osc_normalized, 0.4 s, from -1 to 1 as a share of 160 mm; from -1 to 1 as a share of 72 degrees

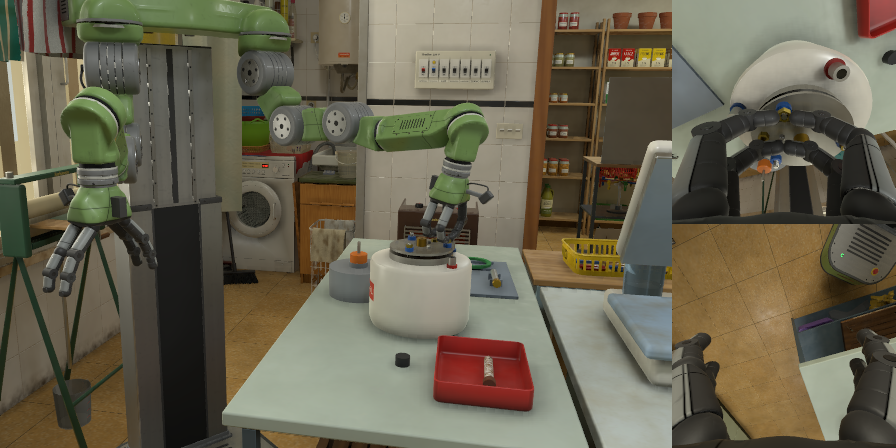R 511 -379 207, 0 -1 -100, -38 92 -1, 126, tips 19 -86 139, 18 86 140, -18 86 139, -18 -86 139. L 611 307 188, -18 -5 -98, 26 -96 0, 9, tips 19 13 130, 18 -13 131, -18 -7 130, -18 7 130. Base. Camera 1479 -674 503, -76 61 -21, 62 78 1

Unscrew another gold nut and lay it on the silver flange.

[0.000, 0.000, 0.000, 0.000, 0.000, 0.000, -1.00, 0.000, 0.000, 0.000, 0.000, 0.000, 0.000, 0.000, 0.000, 0.000, 0.000, 0.000, 0.000, 0.006, -0.014, 0.002, 0.000, 0.001, 0.121, 1.00, 0.000, -0.008, -0.007, 0.000, 0.014, -0.007, 0.000, 0.008, -0.005, 0.000, -0.008, -0.005, 0.000, 0.000, 0.000]
